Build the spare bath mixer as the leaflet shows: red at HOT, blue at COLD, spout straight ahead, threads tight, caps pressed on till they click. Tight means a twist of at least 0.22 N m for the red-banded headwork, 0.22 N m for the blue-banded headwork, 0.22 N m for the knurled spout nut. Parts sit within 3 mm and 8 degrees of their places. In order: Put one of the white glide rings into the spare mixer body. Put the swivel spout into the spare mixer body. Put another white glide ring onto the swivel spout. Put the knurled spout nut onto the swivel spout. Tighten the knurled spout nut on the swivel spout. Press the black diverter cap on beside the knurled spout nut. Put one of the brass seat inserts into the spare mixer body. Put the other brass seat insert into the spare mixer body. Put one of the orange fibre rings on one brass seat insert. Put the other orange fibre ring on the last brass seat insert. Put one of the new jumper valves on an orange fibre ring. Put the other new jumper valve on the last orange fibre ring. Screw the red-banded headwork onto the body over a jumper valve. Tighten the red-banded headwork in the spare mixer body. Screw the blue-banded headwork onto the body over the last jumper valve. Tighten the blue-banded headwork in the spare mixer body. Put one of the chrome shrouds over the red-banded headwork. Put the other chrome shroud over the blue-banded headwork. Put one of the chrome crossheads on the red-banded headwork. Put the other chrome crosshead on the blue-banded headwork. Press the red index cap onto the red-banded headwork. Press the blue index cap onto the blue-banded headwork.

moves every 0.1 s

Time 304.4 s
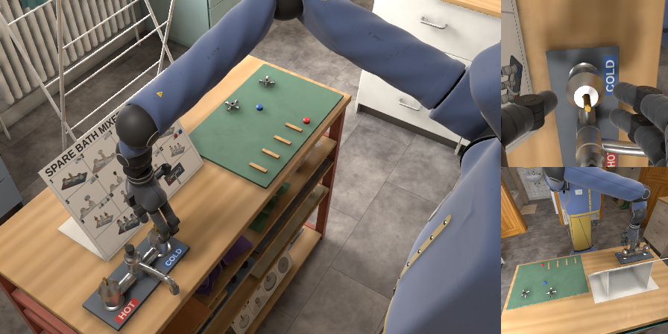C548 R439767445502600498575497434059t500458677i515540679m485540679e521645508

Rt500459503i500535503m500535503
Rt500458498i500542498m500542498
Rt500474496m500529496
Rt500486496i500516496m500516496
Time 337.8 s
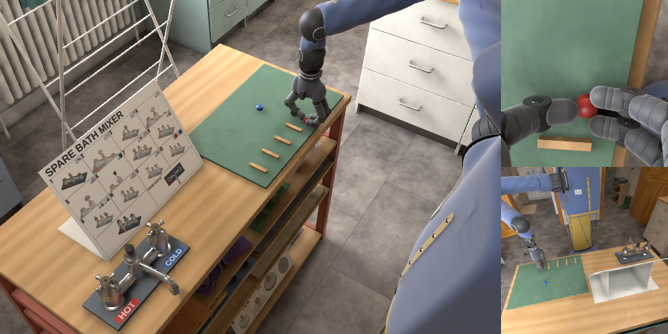C548 R546793568500600500584500446010t500483658i515514660m485515660e645668579

hold
R500492498t500505498i500495498m500495498
R498481496
R491471487
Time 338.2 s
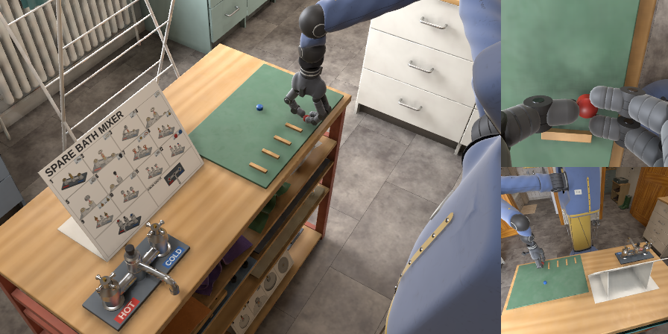C548 R545788567500600500584500445009t500484658i515514661m485515660e646667579

R479467472
R468468460e464479497
R463473453e454478495
R461478450e452480494
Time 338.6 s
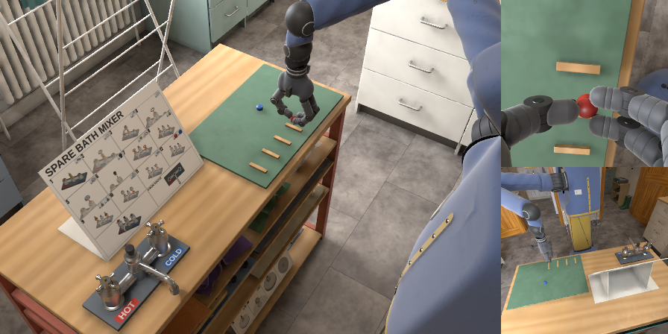C548 R531776550500600500584500445009t500484658i515514661m485515660e633659578

R460481448e448483492
R460483448e446484489
R460485448e446486487
R460486448e447488485
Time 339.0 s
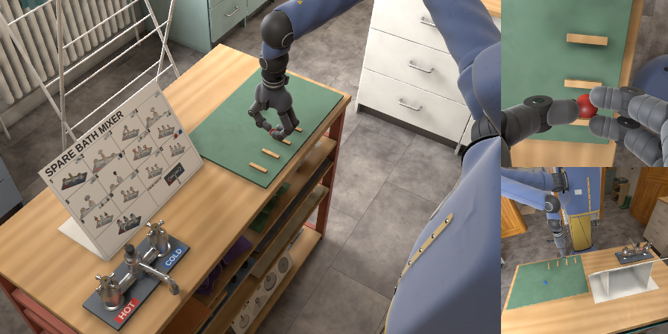C548 R514770529501600500584500445009t500484658i515514661m485515660e609651573

R459486448e446489482
R459487448e446490479
R459488447e446492477
R459489448e447493475
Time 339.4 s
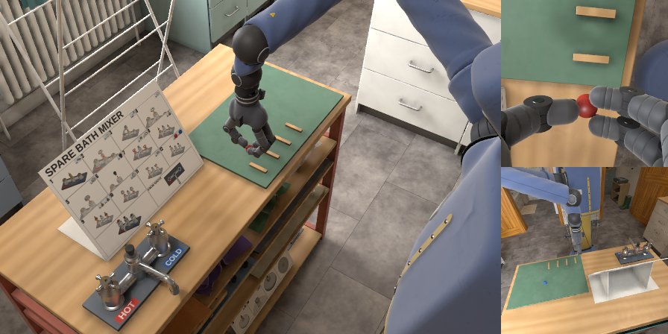C548 R496765508501600500584499445008t500484658i515514661m485515660e585645564

R459489447e448494472
R459490447500500501500e449496470
R459490447e451497468
R459491447e451498465
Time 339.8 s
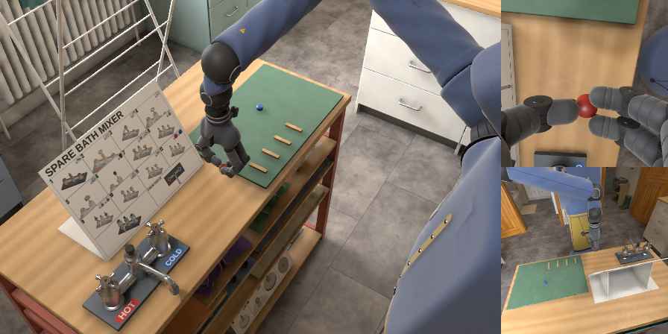C548 R478761486500600500584500445008t500484658i515514661m485515660e562642551

R459492447e453499463
R459492447e454500460
R459492447e456500458
R459492447
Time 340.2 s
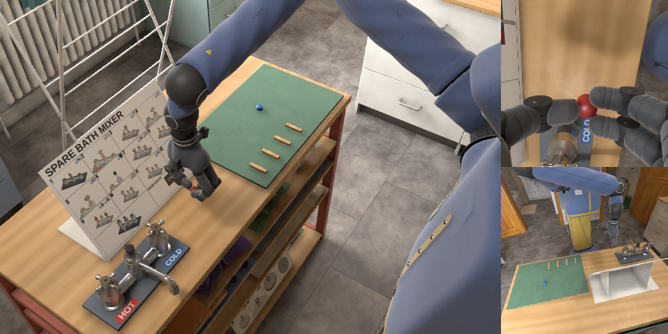C548 R460759464501600500584499445008t500484658i515514661m485515660e542640533

R459493448
R459494447
R459495447e463503448
R459495447
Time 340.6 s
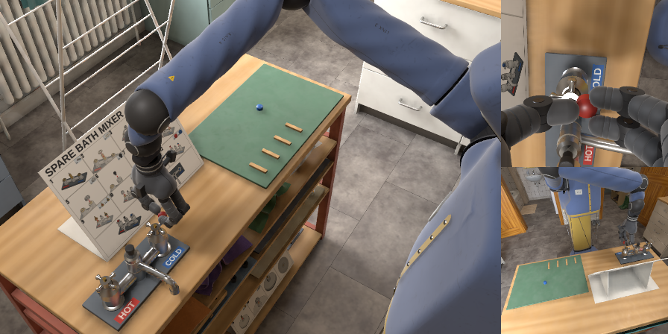C548 R443757443501600500584499445008t500483658i515514661m485515660e525641512

R459495447
R459497447
R458499447
R460502448e475503433
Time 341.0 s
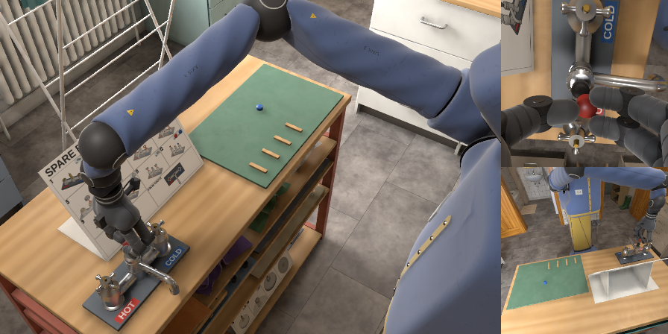C548 R425756421501600500584499445008t500483658i515514661m485515660e511644488

R462506451e479500430
R470509461e484507444
R482514476
R492513491
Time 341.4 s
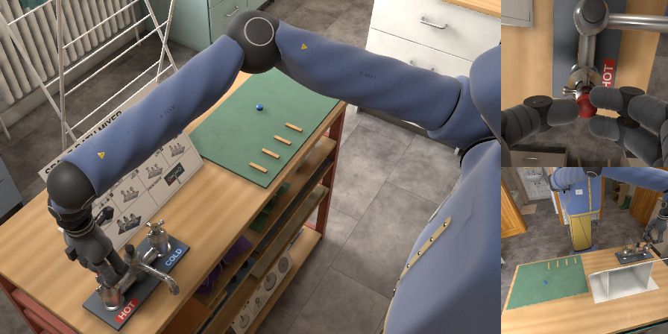C548 R414761407501600500584499445008t500483658i515514660m485515660e504646465

R498506499
hold
hold
Rt500504499i500495497m500495497
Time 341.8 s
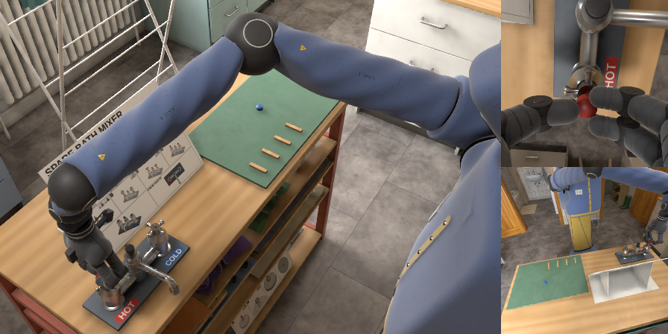C548 R413762407500600500584500445008t500483658i515514660m485515660e504647464

hold
hold
R501499501
hold
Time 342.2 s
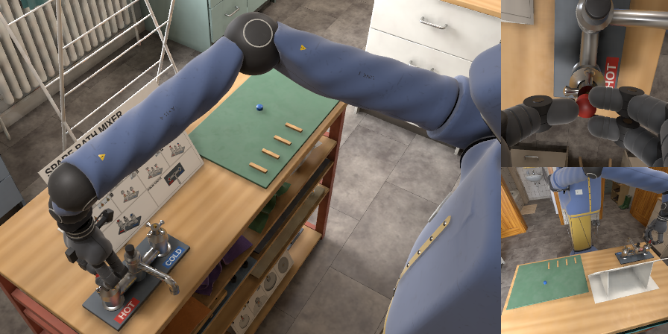C548 R413762407500600500584500445008t500483659i515513660m485514660e504647465

hold
hold
R502499499501500501500
R504499499503500507500
R506499499506500512500
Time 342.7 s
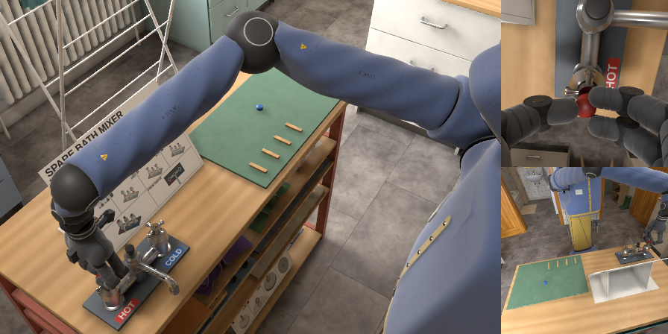C548 R413762407496600502584504445008t500483659i515513660m485514660e504646466

R505500500504500509500
R503502499502500504500
R500503500
R500504499
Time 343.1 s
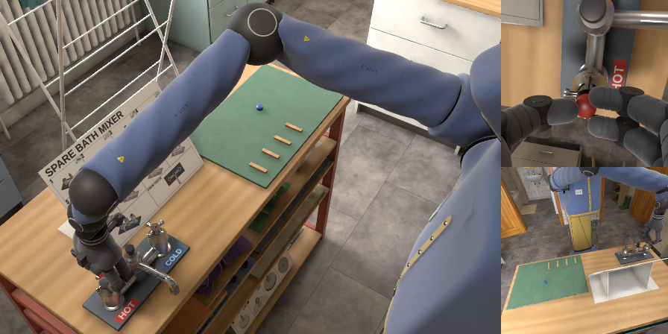C548 R414763407488599506583513446008t500483659i515513660m485514660e505645468

R500504499
R501503499
R502503500
R502503500
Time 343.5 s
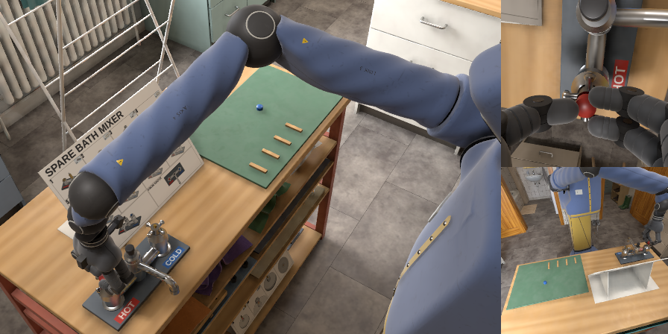C548 R414765407488599506583513446008t500483659i515513660m485514660e505646469

R501504499
R501505499
R501507499
R501507500
